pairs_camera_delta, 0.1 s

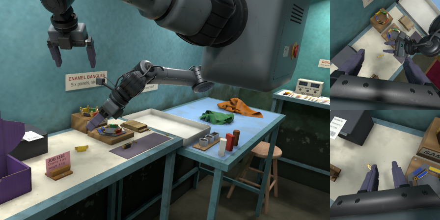R -258 52 1006, -72 67 19, 2 -26 97, 34. L -274 -147 870, -2 67 74, 100 2 0, 94. Base. Camera 436, 9 -96 -28

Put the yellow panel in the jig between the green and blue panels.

R: position x=-7 y=+13 z=-19 rotation rx=+0.3 ry=-16.2 rz=-0.6 | L: position x=-18 y=+20 z=-42 rotation rx=+6.6 ry=+1.9 rz=+1.8 | base forward=+0 left=+0 turn_left=+0.0
